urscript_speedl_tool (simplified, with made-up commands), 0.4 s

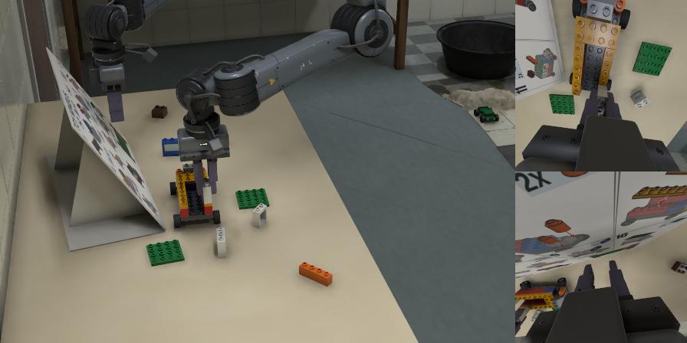R -333 788 1648, 0 100 0, -23 0 97, 29. L -124 837 1402, 0 100 0, 99 0 15, 15. Base. Camera 925, -1 50 87, 100 3 0

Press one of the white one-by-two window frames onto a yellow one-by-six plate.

right: speedl(in_tool([0.000, 0.000, 0.000, 0.00, 0.00, 0.00]), a=5)
right: rq_move(176)
left: speedl(in_tool([0.000, 0.001, 0.003, 0.00, 0.00, 0.00]), a=5)
left: rq_move(254)
set_base([0.000, 0.000, 0.000])
